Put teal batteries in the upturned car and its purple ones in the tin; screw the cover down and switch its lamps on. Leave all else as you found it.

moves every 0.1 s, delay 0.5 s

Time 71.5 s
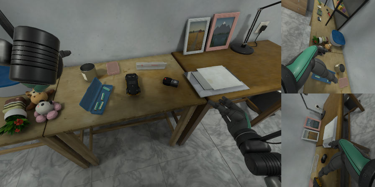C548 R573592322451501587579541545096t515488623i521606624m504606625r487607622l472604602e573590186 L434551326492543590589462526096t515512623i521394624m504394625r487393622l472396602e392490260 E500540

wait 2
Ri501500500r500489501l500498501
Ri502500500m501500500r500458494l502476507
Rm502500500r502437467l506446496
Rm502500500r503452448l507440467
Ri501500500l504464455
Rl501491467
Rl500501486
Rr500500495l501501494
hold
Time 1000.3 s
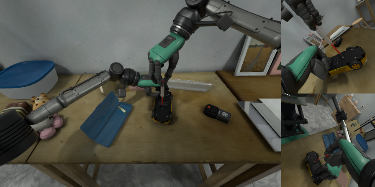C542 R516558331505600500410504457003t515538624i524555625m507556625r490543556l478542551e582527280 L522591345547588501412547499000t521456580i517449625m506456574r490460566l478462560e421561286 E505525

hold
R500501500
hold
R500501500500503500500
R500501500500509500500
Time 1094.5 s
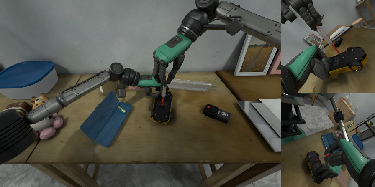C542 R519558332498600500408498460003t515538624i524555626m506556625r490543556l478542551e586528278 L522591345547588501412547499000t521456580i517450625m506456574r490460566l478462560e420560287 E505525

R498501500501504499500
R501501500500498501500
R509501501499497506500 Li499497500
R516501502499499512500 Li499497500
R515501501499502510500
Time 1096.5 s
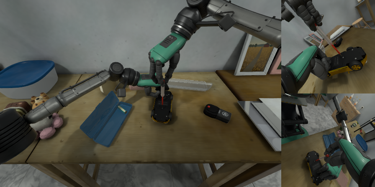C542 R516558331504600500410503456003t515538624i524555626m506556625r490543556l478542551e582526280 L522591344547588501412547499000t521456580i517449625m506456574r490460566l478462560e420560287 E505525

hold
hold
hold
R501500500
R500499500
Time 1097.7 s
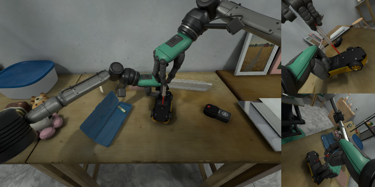C542 R519558331498600500408498460003t515538624i524555626m506556625r490543556l478542551e586527278 L522591344547588501412547499000t521456580i517450625m506456574r490460566l478462560e420560287 E505525

R499500498500498500500
R499501498
hold
hold
hold
hold
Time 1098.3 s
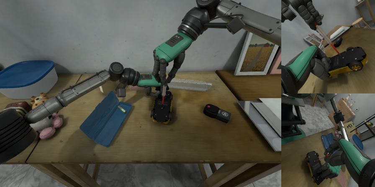C542 R518558331497600500409498459003t515538624i524555626m506556625r490543556l478542551e586527278 L522591344547588501412547499000t521456580i517450625m506456574r490460566l478462560e420560287 E505525

R501500499
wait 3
R500501500
hold
R500502500
hold
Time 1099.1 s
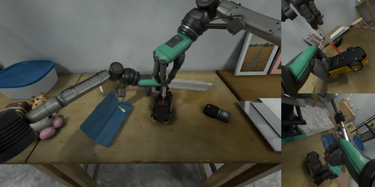C542 R519558330498600500409498458003t515538624i524555626m506556625r490543556l478542551e586527278 L522591344547588501412547499000t521456580i517450625m506456574r490460566l478462560e420560287 E505525

hold
R497501500500500497500
R494501500500499495500
R493501500500495495500
R495501500500493496500
R498501500500496498500
R501501500500501501500
R510501501499502507500
R517501502499501512500
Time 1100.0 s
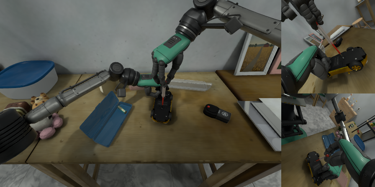C542 R517558330501600500409500458003t515538624i524555626m506556625r490543556l478542551e585527278 L522591344547588501412547499000t521456580i517450625m506456574r490460566l478462560e420560287 E505525

R514501502499499510500
hold
R500501500499505501500e507498495
R499501500499512500500
hold
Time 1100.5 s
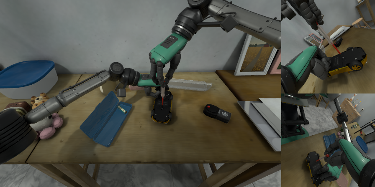C542 R517558330501600500411500454003t515538624i524555626m506556625r490543556l478542551e584527279 L522591344547588501412547499000t521456580i517450625m506456574r490460566l478462560e420560287 E505525

R499501500500503499500
R491501500501499493500
R484501499501499488500
R486501499501500490500
hold
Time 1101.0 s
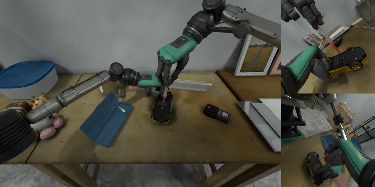C542 R521559331492600499409492460003t515538624i524555626m506556625r490543556l478542551e589529276 L522591345547588501412547499000t521456580i517449625m506456574r490460566l478462560e420560287 E505525

R500501500500498499500 Li500497500
R501501500500495500500
R504501501500496503500
R508501502499498506500
R508501501 Li499497500
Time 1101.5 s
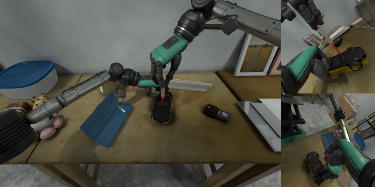C542 R517559330503600500407503462003t515538624i524555626m506556625r490543556l478542551e585526278 L522591345547588501412547499000t521456580i517449625m506456574r490460566l478462560e421560287 E505525

R504501500500500503500
hold
R500501501500500500500
Rt500510497i498493497m500495498
hold
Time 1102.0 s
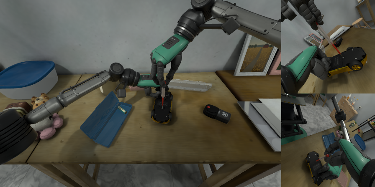C542 R518559331500600500409500458003t515538624i524555626m506556625r490543556l478542551e585527278 L522591345547588501412547499000t521456580i517449625m506456574r490460566l478462560e420560287 E505525

R499501500500500499500
R496501500500500497500
R494501500500497495500
R495501500500493496500
R497501500500494497500
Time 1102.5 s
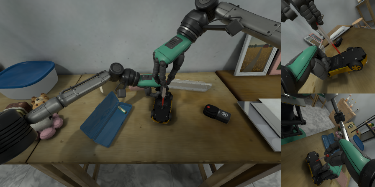C542 R518559331498600500409498458003t514538624i524555625m506556625r490543556l478542551e586528278 L522591345547588501412547499000t521456580i517450625m506456574r490460566l478462560e420560287 E505525

R499501500500499499500
R505501500500503503500t502511497i499494498
R514501501499502510500
R517501502499500512500
R511502501499498508500e509505496
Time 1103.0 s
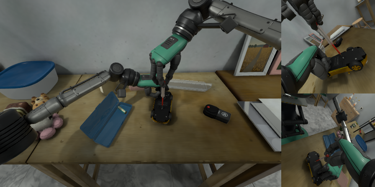C542 R517559331503600500411502455003t514538625i523555625m506556625r490543556l478542551e583527280 L522591345547588501412547499000t521456580i517450625m506456574r490460566l478462560e420560287 E505525

R503501500500501503500 Li499496500
R499501500500508500500
R499501500499510500500
R500501500499505500500
R495501500500499497500
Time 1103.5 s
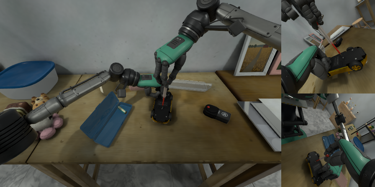C542 R520559331494600499411494455003t514538625i524555625m506556625r490543556l478542551e587530278 L522591345547588501412547499000t521456580i517450625m506456574r490460566l478462560e420560287 E505525

R487501500501498490500
R484501499501500488500
R490501500501502492500
R497502500500501498500
R501501500500497500500
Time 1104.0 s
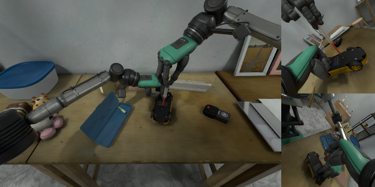C542 R520559331492600499408492462003t515538625i524555625m506556625r490543556l478542551e590530276 L522592345547588501412547499000t521456580i517449625m506456574r490460566l478462560e420561287 E505525

R503501500500495502500
R507501501500496505500
R508501501499499506500
R506501501
Li500497500
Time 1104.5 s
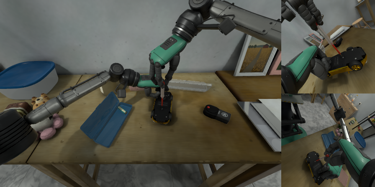C542 R516559331504600500407504462003t514538625i524555625m506556625r490543556l478542551e585527279 L522592345547588501412547499000t521456580i517449625m506456574r490460566l478462560e421561287 E505525

hold
hold
hold
R500501500500505500500e506497497 Li499497500
R500501500500512500500 Li499497500
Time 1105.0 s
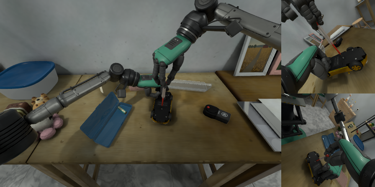C542 R518559331498600500409498459003t515538625i524555625m506556625r490543556l478542551e586529278 L522591345547588501412547499000t521456580i517450625m506456574r490460566l478462560e420561287 E505525

R500501500500521500500
R500501500500529500500
R500501500500537501500e529496481
R500501500500543501500
R500501500500549501500
